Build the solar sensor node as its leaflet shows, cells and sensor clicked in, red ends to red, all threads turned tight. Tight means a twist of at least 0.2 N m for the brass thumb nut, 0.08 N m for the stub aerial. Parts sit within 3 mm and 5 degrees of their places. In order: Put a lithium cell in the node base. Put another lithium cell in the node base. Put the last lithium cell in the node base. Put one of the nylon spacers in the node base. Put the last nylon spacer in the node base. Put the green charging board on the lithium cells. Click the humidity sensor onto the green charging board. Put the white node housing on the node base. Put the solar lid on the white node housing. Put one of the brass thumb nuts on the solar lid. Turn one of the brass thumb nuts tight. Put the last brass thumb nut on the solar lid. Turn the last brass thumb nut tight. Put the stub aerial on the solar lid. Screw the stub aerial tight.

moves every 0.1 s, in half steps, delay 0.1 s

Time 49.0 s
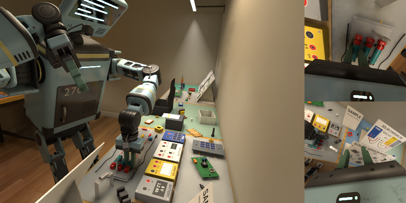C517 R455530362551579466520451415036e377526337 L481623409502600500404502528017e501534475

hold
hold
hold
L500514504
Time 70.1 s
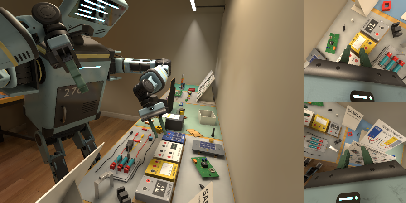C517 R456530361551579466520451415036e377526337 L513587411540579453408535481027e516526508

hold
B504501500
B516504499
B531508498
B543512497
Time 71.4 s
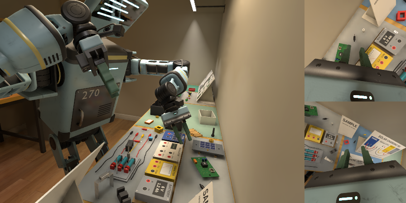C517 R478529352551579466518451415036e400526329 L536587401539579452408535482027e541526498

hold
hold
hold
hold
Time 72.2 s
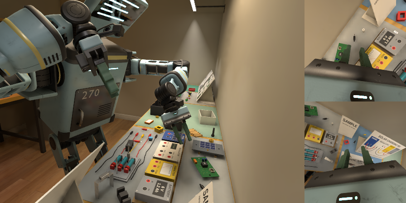C517 R479530352551579466519451415036e400526329 L537587400539579453408534481027e541527497

L513538445497478520500
L514542438496476521500
L516544438496474521500
L515544436496474523500
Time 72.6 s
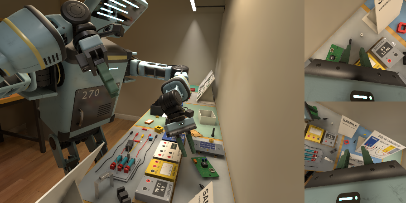C517 R479530352551579466519451415036e400526329 L540595388535583457408521466027e537533486

L513544436496474523500
L514550443497476519500
L511552452495480515500
L506546472497488510500
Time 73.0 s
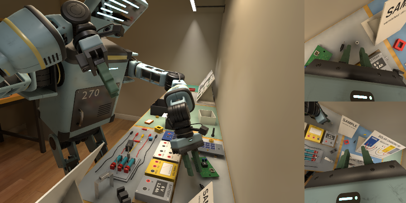C517 R479530352551579466519451415036e400526329 L543605375529587461415505448027e529542472

L504536488
L501520497
hold
hold
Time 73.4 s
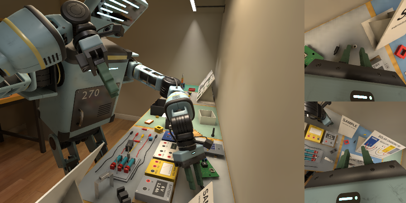C517 R479530352551579466519451415036e400526329 L544613371527588462417501444027e524547468

hold
L505518491
L509536485
L506542487
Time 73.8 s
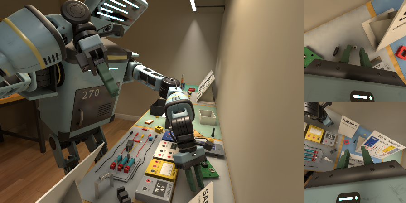C517 R479530352551579466519451415036e400526329 L544616370527588462417501444027e524547467

L505536491
L503530497
L500524500
L500512500
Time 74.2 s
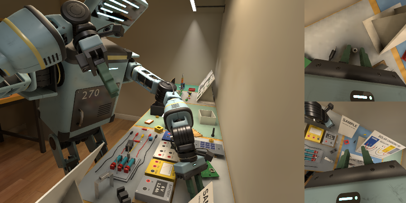C517 R479530352551579466519451415036e400526329 L545623369527588462417501444027e519552463

hold
hold
L500500500498500501473
hold
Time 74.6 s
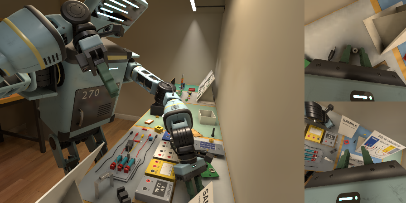C517 R479530352551579466519451415036e400526329 L545624369527588461417501444027e518553463

hold
hold
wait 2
L500486500
L501468502
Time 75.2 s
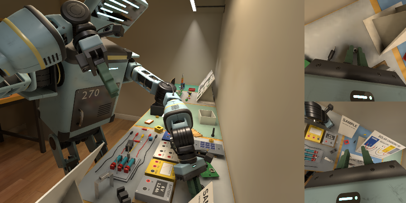C517 R479530352551579466519451415036e400526329 L545624369527588461417500444013e518553463

L502452506502500499500
L500448517
L503452546504502499500
L507460577505504496500e560462573
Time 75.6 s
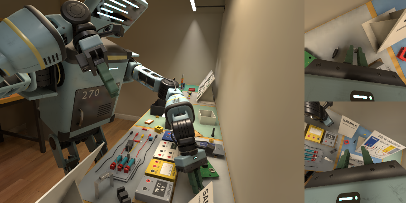C517 R479530352551579466519451415036e400526329 L545615370527588461417501444013e523548466

L509466593507504495500e560462584
L508466596509506494500
L506470597509506496500
L508464594507504497500
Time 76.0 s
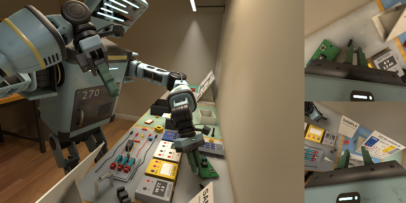C517 R479530352551579466519451415036e400526329 L547607388529589464416507447013e535541483

L508468596509504496500
L508468596509506494500
L508468596509506494500e517466584
L508468596507506495500e512466584
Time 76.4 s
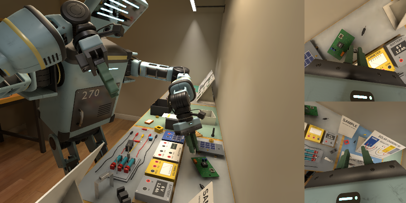C517 R479530352551579466519451415036e400526329 L548600409531589468414512450013e541535502

L508466594507504495500
L508470596509504496500
L509464593509506494500
L509466593507506495500
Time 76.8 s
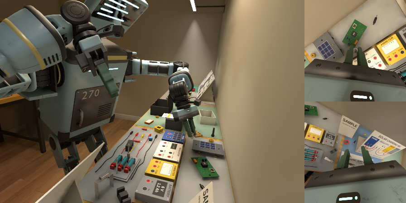C517 R479530352551579466519451415036e400526329 L550592429534590471413518454013e543528520

L507470588507504495500
L506472575507504497500e484480567
L505480556506502498500e486482551
L504486537504502499500
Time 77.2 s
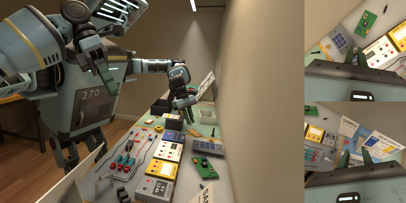C517 R479530352551579466519451415036e400526329 L552585448536590474412523458013e540524538

L501496519
hold
L500500500
hold
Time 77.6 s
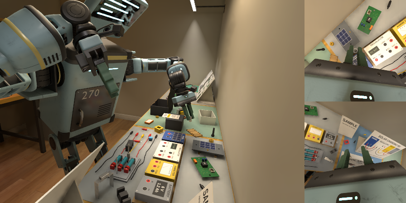C517 R479530352551579466519451415036e400526329 L552584453536590476412525460013e539523543

R503502501
R515514511502500499500e504496500
R530528522506500498500e514494503
R546542535510500498500e533506506
R559554545512500497500
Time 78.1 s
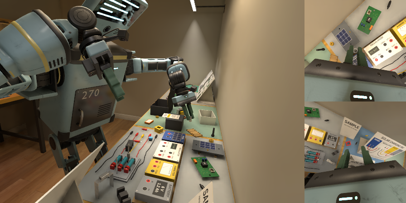C517 R483534355552579468518453414036e401526329 L552583453536590475412525460013e539523543

R567562549512500497500
R568564552514500497500
R568562552513500495500
R568562552513500495500
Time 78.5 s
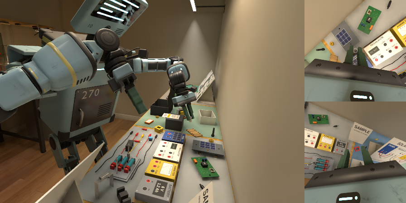C517 R497547366553581475517461409036e414532332 L552584453536590476412525460013e539523543

R568564552514500497500
R568564552512500497500
R570562550511500496500
R570562550513500495500
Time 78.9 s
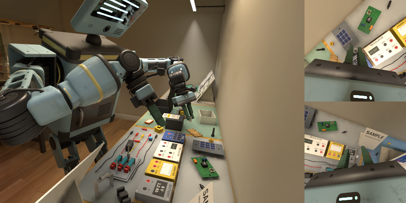C517 R512561378555582483516469406036e426541338 L552584453536590476412525460013e539523543

R568562552513500495500
R568562552513500495500
R568562552513500495500
R568562550513500495500
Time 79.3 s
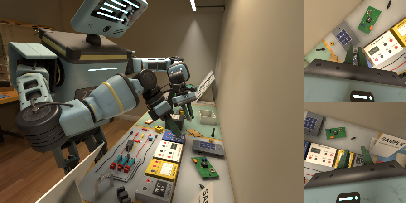C517 R527575389558581490515478404036e436549347 L552583453536590475412525460013e539523543

R568562550514498497500
R570562550514498497500
R570560551513500495500
R568562552513500495500
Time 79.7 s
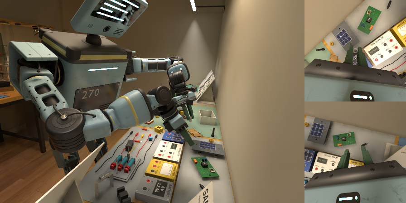C517 R542588400560580499515487402036e445557357 L552583453536590476412525460013e539523543

R568562550513500495500
R567562549513500495500
R560562543511500496500
R548560534509500496500
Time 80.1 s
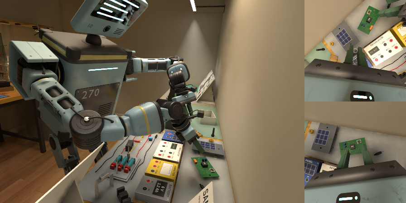C517 R556602411562578506515496401036e453563371 L552583453536590476412525460013e539523543

R529552519
R511540506 L500500500
R502520499
hold
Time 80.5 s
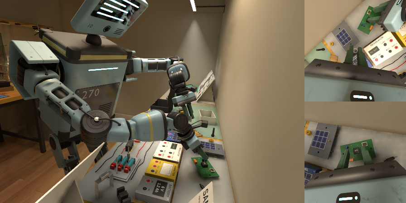C517 R562612415563577509515499401036e456566381 L552584453536590475412525460013e539523543

hold
hold
R510520503
R519538503
R517542506
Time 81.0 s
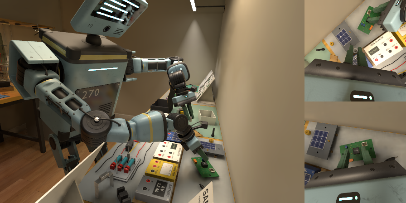C517 R562614415563577509515499401036e456566382 L552583453536590475412525460013e539523543

R512534504
R505530502
R502524499
R500514500
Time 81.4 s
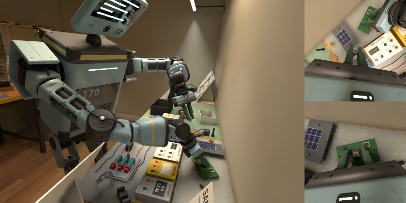C517 R565622416563577509515499401036e458568388 L552584453536590475412525460013e539523543

hold
hold
R500500500500500500464
hold
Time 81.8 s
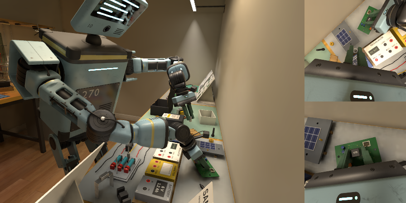C517 R565623416563577509515499401036e458568388 L552583453536590475412525460013e539523543

hold
hold
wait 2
R500484500
R499466498
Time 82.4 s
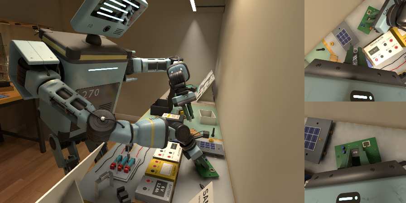C517 R565623416563577509515499401023e458568388 L552584453536590475412525460013e539523543

R493448494500502500500
R485440489
R465434471498506501500
R442436457494510502500
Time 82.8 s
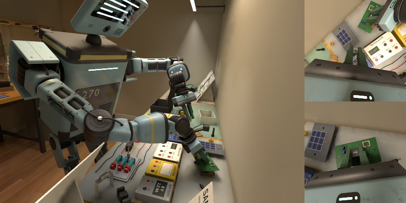C517 R564614415563577508514499401023e457566383 L552584453536590475412524460013e539523543

R432440448494510502500e461488419
R429440447495510504500
R430440449495510504500
R432438448494510502500
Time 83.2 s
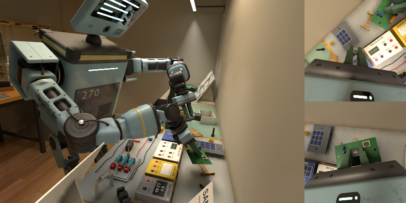C517 R550600404563578501507495400023e449564366 L552584453536590475412524460013e539523543

R431440446494510502500
R429440447495510504500
R430440449495510504500
R432438448494510502500
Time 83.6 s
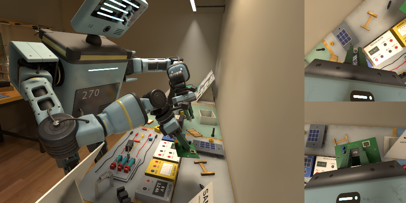C517 R535587393561579493499491400023e440560354 L552584453536590475412524460013e539523543

R432438448494510502500
R429440447495512504500
R429440447495512504500
R430440449494510502500
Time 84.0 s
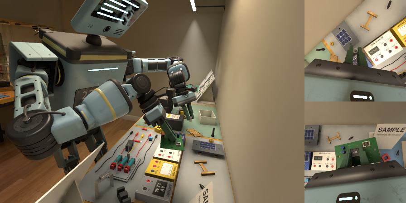C517 R520574382559579485491488401023e430554344 L552584453536590475412524460013e539523543

R432438448494510502500
R431438446497510503500
R431438446497510503500
R430438449494512502500
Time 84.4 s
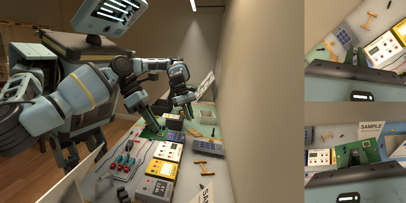C517 R505560370556580478484484403023e420547337 L552584453536590475412524460013e539523543

R430438449494512502500
R432438448494510502500e441454476
R435442451494510502500e435440479
R442448457497508503500e439446483
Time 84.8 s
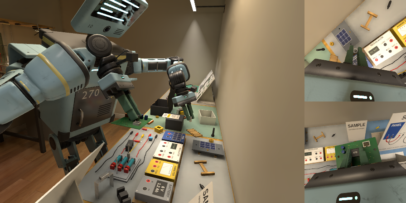C517 R490547359553579470476480405023e408538331 L552584453536590475412524460013e539523543

R456460466499506503500
R470474478498504501500
R485486489
R497496497498502501500
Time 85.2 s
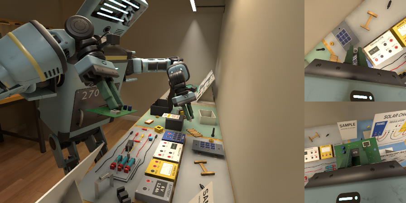C517 R479538352551579466472478407023e398530329 L552584453536590475412525460013e539523543

hold
hold
B499500500
B493498500
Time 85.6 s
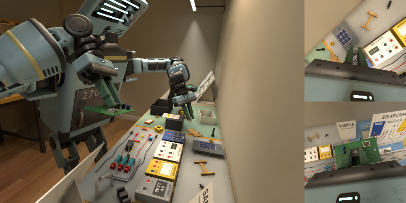C517 R479537351550579465471477407023e398530329 L552584453536590475412525460013e539523543

B482494500
B469490500
B457487500
B448484500
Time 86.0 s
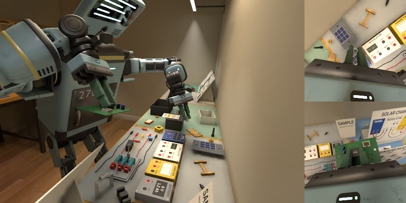C517 R473538353550579465472477407023e391530331 L546584455536590476412524460013e532523545

B443482501
B441482501
B441482501
B445483500
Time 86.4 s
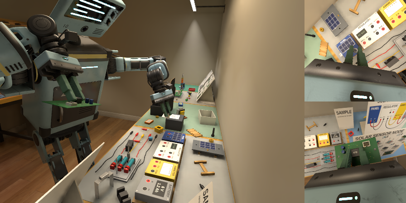C517 R448537361550579465472477407023e367530338 L521584462536590476412525459013e508523552

B453486500
B463489500
B474492500
B487496500
